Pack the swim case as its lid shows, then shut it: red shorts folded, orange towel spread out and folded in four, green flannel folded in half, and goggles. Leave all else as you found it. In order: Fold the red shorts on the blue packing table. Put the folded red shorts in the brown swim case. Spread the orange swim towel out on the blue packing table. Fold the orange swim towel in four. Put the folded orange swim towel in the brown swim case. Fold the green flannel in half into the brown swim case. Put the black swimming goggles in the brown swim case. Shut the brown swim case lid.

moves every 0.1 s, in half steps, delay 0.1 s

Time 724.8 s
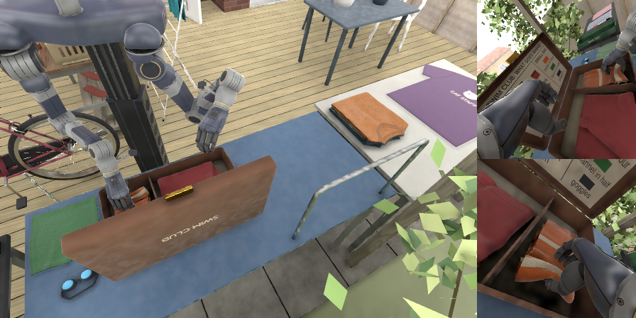C553 R392739377506600499541496409045t515517624i521577625m504576625r487575621l472578609e315699448 L475674400488597477544526586042t515482624i521425625m504424625r487424622l473422609e458690461

R500500500
Ri500499500
hold
R497498500
hold
R498498499
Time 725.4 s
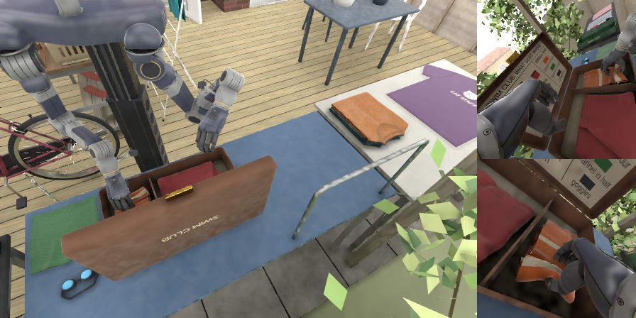C553 R393739377506600499541496409043t515518624i521576626m504576625r487576621l472578609e315699448 L475674400488597477544526586042t515482624i521425625m504424625r487424622l473422609e458690461

hold
hold
hold
R499480502
R499462502
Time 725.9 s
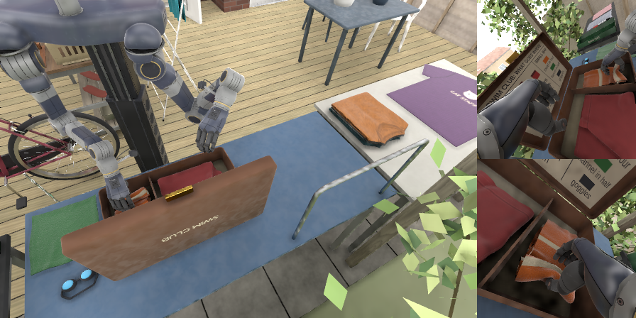C553 R393738376505600499541497409043t515518624i521576626m504576625r487576621l472578609e316699447 L475674400488597477544526586042t515482624i521425625m504424625r487424622l473422609e458690461

R499456502
R497458503501498498500
R497460503
R497462500
